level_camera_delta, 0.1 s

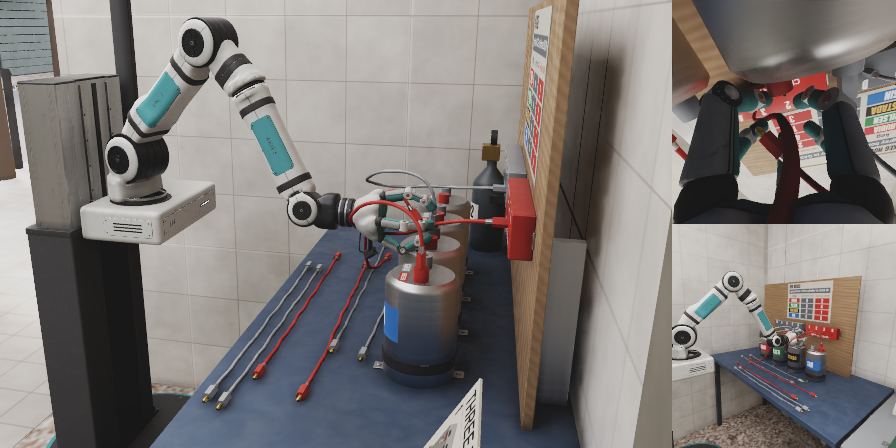R 185 373 1238, 97 3 -23, 10 -95 31, 50, tips 0 -35 145, 29 -10 147, 20 28 146, -17 24 147, -28 -9 147. Base. Camera 635, 0 29 96, 100 0 0

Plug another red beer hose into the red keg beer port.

R500500500500500500498t500504502i500500500m500500501r500500500l499500501
